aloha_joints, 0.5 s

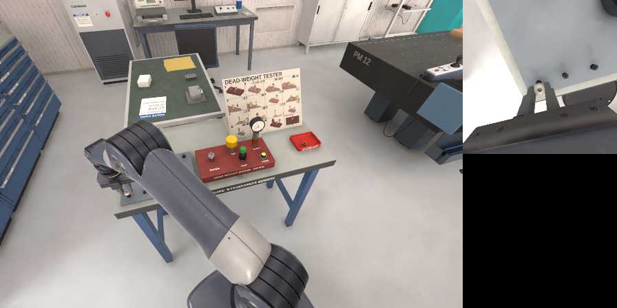R joints -26 66 51 0 62 -141, 605 270 851, 0 1 -100, -22 -97 -1, 21. Torso joints 526. Camera 12 118 1551, 60 -32 -73, -47 -88 0
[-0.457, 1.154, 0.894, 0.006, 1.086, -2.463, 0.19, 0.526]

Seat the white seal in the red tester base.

[-0.310, 0.972, 1.072, 0.005, 1.088, -2.456, 0.00, 0.526]
